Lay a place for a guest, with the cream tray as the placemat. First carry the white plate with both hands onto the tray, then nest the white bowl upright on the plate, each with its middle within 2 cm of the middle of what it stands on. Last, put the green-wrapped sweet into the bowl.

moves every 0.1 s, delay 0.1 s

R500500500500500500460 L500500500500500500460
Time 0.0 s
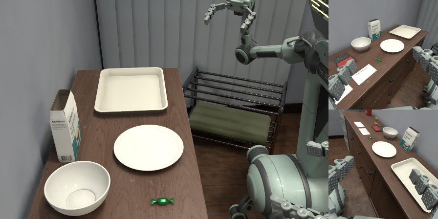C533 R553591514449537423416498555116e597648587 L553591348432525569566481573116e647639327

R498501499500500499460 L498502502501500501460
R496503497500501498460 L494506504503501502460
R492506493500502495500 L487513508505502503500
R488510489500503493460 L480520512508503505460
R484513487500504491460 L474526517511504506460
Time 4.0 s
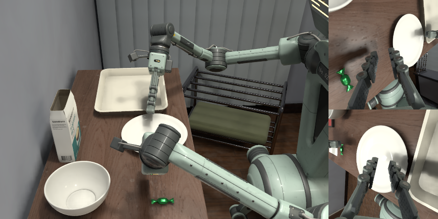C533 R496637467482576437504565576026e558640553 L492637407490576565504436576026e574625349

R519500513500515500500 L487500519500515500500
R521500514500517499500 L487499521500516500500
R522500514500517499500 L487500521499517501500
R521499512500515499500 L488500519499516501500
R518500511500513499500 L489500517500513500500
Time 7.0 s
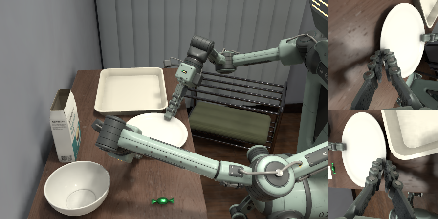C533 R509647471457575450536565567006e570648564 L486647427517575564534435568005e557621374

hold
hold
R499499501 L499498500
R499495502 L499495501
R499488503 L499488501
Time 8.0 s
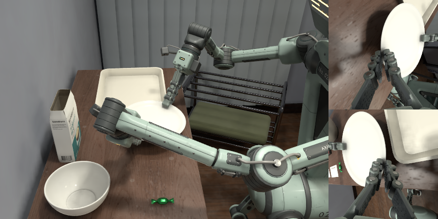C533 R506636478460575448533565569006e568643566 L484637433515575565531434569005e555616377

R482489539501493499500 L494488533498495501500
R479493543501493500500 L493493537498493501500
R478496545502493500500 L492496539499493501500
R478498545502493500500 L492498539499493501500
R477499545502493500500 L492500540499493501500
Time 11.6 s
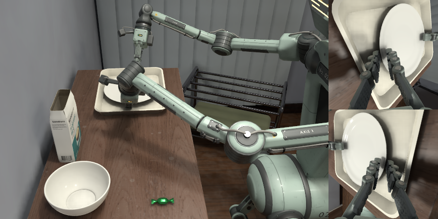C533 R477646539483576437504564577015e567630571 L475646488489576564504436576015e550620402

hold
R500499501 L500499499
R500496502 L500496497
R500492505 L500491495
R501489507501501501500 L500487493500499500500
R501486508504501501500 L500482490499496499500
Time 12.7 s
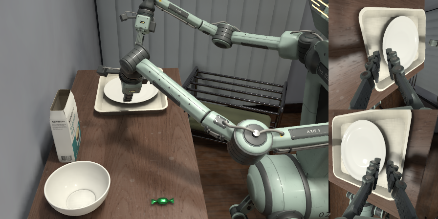C533 R479632546475586456507547588015e568622574 L475631474481579558485439578015e551612391

R512484515515505503500 L501492452497486496500e508498470
R516484518515505503500 L500494450497486496500e511497469
R518485520516505504500e516486518 L501494449497487496500e510496470
R518485520516505504500e516487517 L501495448497487495500
R518486520515505503500e515485515 L501495448497486495500
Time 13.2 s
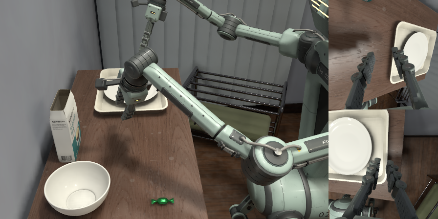C533 R488623557466593490515516598015e575616582 L474627443472584546458446573040e556611375

R517486520515505503500e515484514 L501495448497486496500
R516487518514505503500 L501495448497486496500
R514489515512504502500e510491508 L501495449496486496500
R509492510508502501500 L500495449496486496500
R506495507505502501500 L501494449497486496500
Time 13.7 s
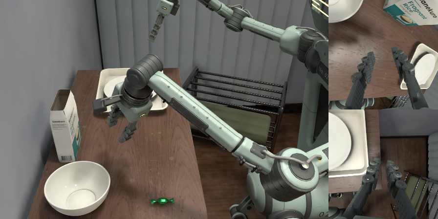C533 R496617564462592512522496598015e581610588 L474624414468589533436454562040e562607362

R503499503 L501496448497486496500
L501496449497486496500
Re502495502 L501498451497486496500e505496493
L501501454497487496500e506497493
L501505460497488496500e506496493
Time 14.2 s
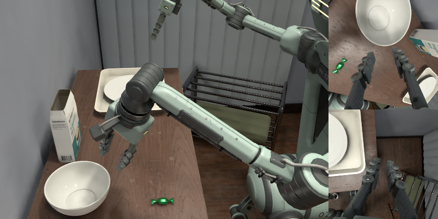C533 R496617565462591514522495597015e583608588 L474623387468593520419462545040e567604356

L501505468497489497500
L501507478497492498500
L500505486498495499500
L500502494
L500501498
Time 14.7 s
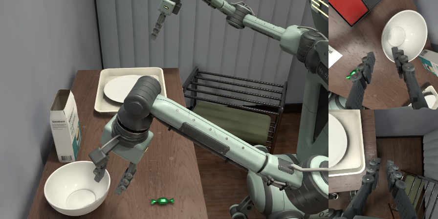C533 R496617565462591514522495597015e583608588 L474625379468594514414466537040e569604354

hold
hold
L498504501
L497510502
L495517503
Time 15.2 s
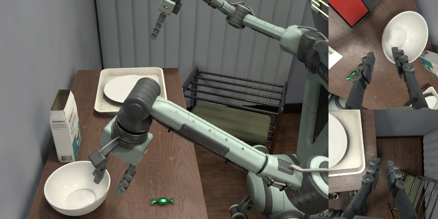C533 R496617565462591514522495597015e583608588 L473628379469594513414466537040e569605354

L493521503
L493521503
L494519503500500500460
L495513502
L497508502
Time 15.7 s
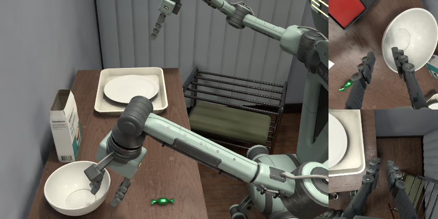C533 R496617565462591514522495597015e583608588 L470638380469594513414466537038e568609355

L498503501
hold
hold
L500499500
hold
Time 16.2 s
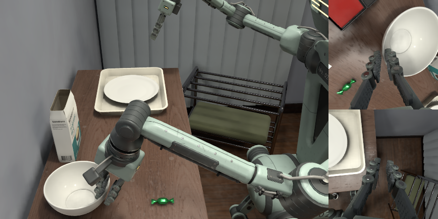C533 R496617565462591514522495597015e583608588 L470639381469594513414466537011e567609355

hold
hold
hold
L500498500
L500497500
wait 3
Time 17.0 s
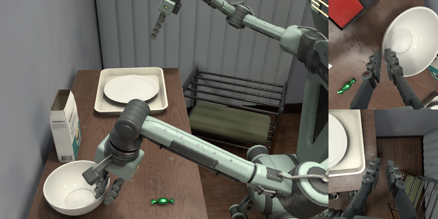C533 R496617565462591514522495597015e583608588 L470639381469594513414467538011e567609355

L500494501
L501489503
L502482505
L504477509501501501500
L509476516501502501500
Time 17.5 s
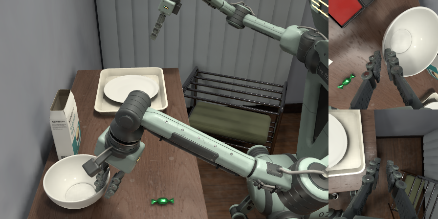C533 R496617565462591514522495597015e583608588 L471632383469594514414466538011e566606357

L514479524500502501500
L521486533500503501500
L525492540501505501500
L525496545501506500500
L522498549501505500500
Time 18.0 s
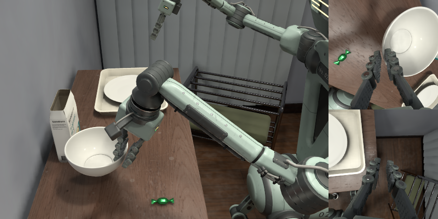C533 R496617565462591514522495597015e583608588 L482625402469594516417466544011e568605355

L516499552501505500500
L512498553501506500500
L509498554501506500500
L507498555501505501500
L506498555501505501500
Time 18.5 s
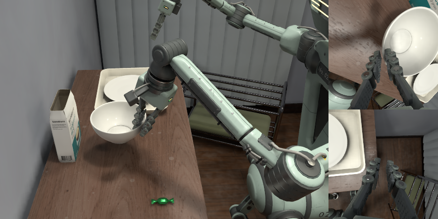C533 R496617565462591514522495597015e583608588 L489625431472594519421466552011e561605365

L506497555501506501500
L506497555501506501500
L504497554501505501500
L499498553501505501500
L495498553501505501500
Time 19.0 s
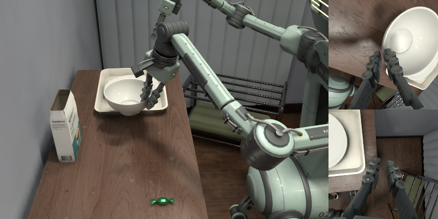C533 R496617565462591514522495597015e583608588 L492624461474594521427466560011e553602385

L490498553501506501500
L486498552500506501500
L487500550501505502500
L490503547501505502500
L494504540501504502500
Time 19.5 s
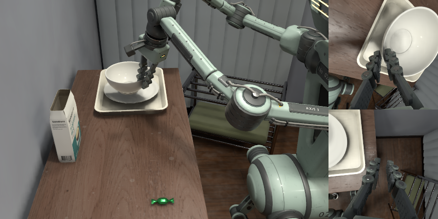C533 R496617565462591514522495597015e583608588 L487625489477594524434467567011e550598412

L498505533501504502500
L500505522
L501503514501502501500
L500501506
L500500502
